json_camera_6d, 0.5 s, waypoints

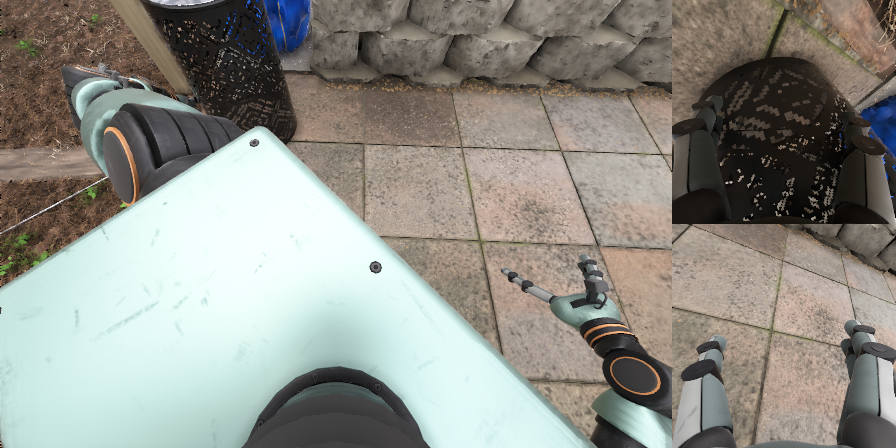R 480 102 513, 15 -53 84, 94 -20 -29, 126, tips 0 -75 146, 12 74 147, -12 74 147. L -471 -393 842, 24 -15 96, -39 -92 -5, 126, tips 0 76 146, 12 -74 146, -12 -77 145. Head 48 69. Camera 749, 0 -36 -93
{"right": {"position": [0.480, 0.102, 0.513], "rotation": [-0.320, -0.824, -0.467, 0.936, -0.199, -0.290], "gripper": 0.126, "thumb": [0.000, -0.075, 0.146], "index": [0.012, 0.074, 0.147], "middle": [-0.012, 0.074, 0.147]}, "left": {"position": [-0.471, -0.393, 0.842], "rotation": [-0.889, 0.363, 0.280, -0.390, -0.920, -0.045], "gripper": 0.126, "thumb": [0.000, 0.076, 0.146], "index": [0.012, -0.074, 0.146], "middle": [-0.012, -0.077, 0.145]}, "head": [0.830, 1.200]}

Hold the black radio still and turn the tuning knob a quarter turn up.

{"right": {"position": [0.480, 0.103, 0.512], "rotation": [-0.321, -0.823, -0.469, 0.935, -0.198, -0.293], "gripper": 0.126, "thumb": [0.000, -0.075, 0.146], "index": [0.012, 0.074, 0.147], "middle": [-0.012, 0.074, 0.147]}, "left": {"position": [-0.454, -0.401, 0.845], "rotation": [-0.882, 0.375, 0.286, -0.403, -0.914, -0.045], "gripper": 0.121, "thumb": [0.000, 0.076, 0.146], "index": [0.012, -0.075, 0.146], "middle": [-0.012, -0.071, 0.148]}, "head": [0.830, 1.200]}
